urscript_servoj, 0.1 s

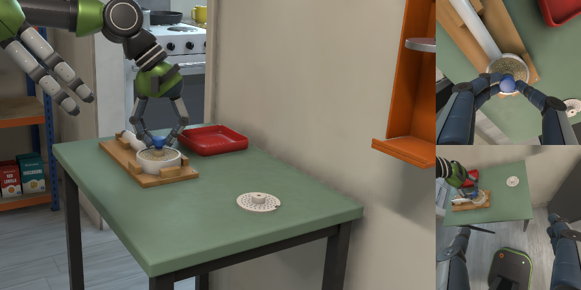R joints -9 -25 128 54 -76 68, 404 -55 1105, 57 29 -77, 31 -94 -13, 126, tips 0 -75 146, 12 74 147, -12 74 147. L joints 3 8 76 19 -48 149, 574 216 923, 0 0 -100, 94 -34 0, 21, tips 0 19 144, 12 -18 146, -12 -18 146. Torso joints 843. Base. Camera 440 -747 1256, 24 91 -33, 97 -24 3
servoj([-0.1590, -0.4335, 2.2271, 0.9350, -1.3193, 1.1785]) # right
rq_move(0) # right
set_thumb([0.000, -0.075, 0.146]) # right
set_index([0.012, 0.074, 0.147]) # right
set_middle([-0.012, 0.074, 0.147]) # right
servoj([0.0454, 0.1397, 1.3285, 0.3364, -0.8364, 2.6051]) # left
rq_move(213) # left
set_thumb([0.000, 0.019, 0.144]) # left
set_index([0.012, -0.018, 0.146]) # left
set_middle([-0.012, -0.018, 0.146]) # left
set_torso([0.843])
set_base([0.000, 0.000, 0.0000])

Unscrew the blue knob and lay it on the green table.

servoj([-0.1589, -0.4322, 2.2259, 0.9349, -1.3196, 1.1788]) # right
servoj([0.0644, 0.1526, 1.3124, 0.4444, -0.8899, 2.4116]) # left
rq_move(203) # left
set_thumb([0.000, 0.023, 0.144]) # left
set_index([0.012, -0.022, 0.146]) # left
set_middle([-0.012, -0.022, 0.146]) # left
set_base([0.000, 0.000, -0.0001])
